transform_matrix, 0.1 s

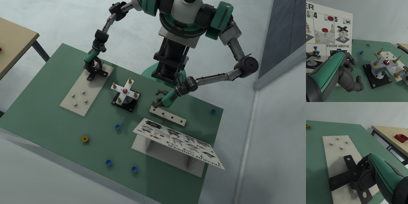R 518 -394 42, 25 26 -93, 71 -70 0, 34, tips 15 13 124, 15 78 125, 6 44 67, -9 40 59, -21 40 54. L 576 35 125, 2 -77 -64, -100 -3 0, 24, tips 16 -20 107, 17 -74 107, 7 -44 74, -9 -40 66, -21 -39 59. Base. Camera 951 120 1004, -37 -8 -92, -39 92 8
right matrix: 0.656 0.712 0.249 0.518 0.665 -0.702 0.256 -0.394 0.357 -0.002 -0.934 0.042; gripper: 0.034; thumb: 0.015 0.013 0.124; index: 0.015 0.078 0.125; middle: 0.006 0.044 0.067; ring: -0.009 0.040 0.059; little: -0.021 0.040 0.054
left matrix: 0.021 -1.000 0.021 0.576 -0.643 -0.030 -0.765 0.035 0.766 0.003 -0.643 0.125; gripper: 0.024; thumb: 0.016 -0.020 0.107; index: 0.017 -0.074 0.107; middle: 0.007 -0.044 0.074; ring: -0.009 -0.040 0.066; little: -0.021 -0.039 0.059
base: 0.000 0.000 0.000

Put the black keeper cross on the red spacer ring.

right matrix: 0.656 0.713 0.249 0.520 0.665 -0.702 0.256 -0.384 0.357 -0.002 -0.934 0.080; gripper: 0.019; thumb: 0.016 0.027 0.122; index: 0.016 0.064 0.123; middle: 0.006 0.044 0.064; ring: -0.010 0.041 0.057; little: -0.021 0.041 0.052
left thumb: 0.017 -0.019 0.106; ring: -0.010 -0.040 0.065; little: -0.021 -0.039 0.060
